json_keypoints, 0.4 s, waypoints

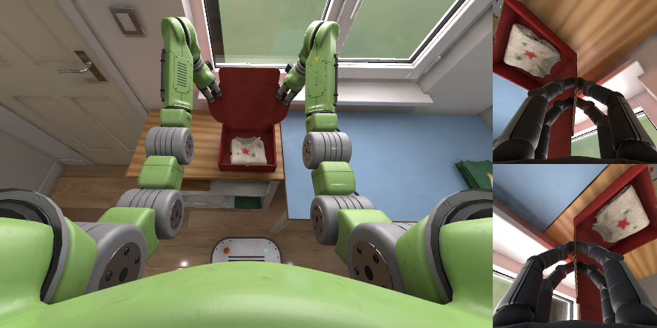R 673 -157 258, 18 19 -97, -74 67 -1, 0, tips 18 -5 145, 18 7 145, -18 8 145, -18 -4 145. L 680 135 261, 16 -20 -97, 77 63 0, 0, tips 18 7 146, 18 -5 146, -18 -7 146, -18 5 146. Base. Head 0 62. Camera 100 0 775, 47 0 -88, 0 -100 0
{"right": {"points": [651.4, -178.9, 373.6, 680.1, -163.4, 257.7, 665.2, -149.9, 257.6], "thumb": [18.4, -5.2, 145.4], "index": [18.4, 6.9, 145.4], "middle": [-18.4, 7.8, 145.3], "ring": [-18.4, -4.3, 145.5]}, "left": {"points": [661.0, 158.8, 377.5, 688.1, 141.4, 261.5, 672.7, 128.7, 261.5], "thumb": [18.1, 6.8, 145.8], "index": [18.4, -5.2, 145.7], "middle": [-18.4, -6.9, 146.1], "ring": [-18.4, 5.1, 146.1]}, "base": [0.0, 0.0, 0.000], "head": [0.000, 1.082]}

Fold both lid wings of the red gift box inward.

{"right": {"points": [642.5, -166.9, 374.7, 673.1, -157.6, 258.6, 661.4, -141.1, 258.6], "thumb": [18.4, 21.9, 127.4], "index": [18.4, -31.7, 116.5], "middle": [-18.4, -30.6, 117.1], "ring": [-18.4, 33.7, 116.1]}, "left": {"points": [650.6, 146.2, 376.8, 680.7, 135.5, 260.7, 668.4, 119.8, 260.7], "thumb": [18.2, -21.7, 126.7], "index": [18.4, 33.8, 116.7], "middle": [-18.4, 32.0, 116.4], "ring": [-18.4, -34.9, 115.5]}, "base": [-0.1, -0.2, 0.000]}
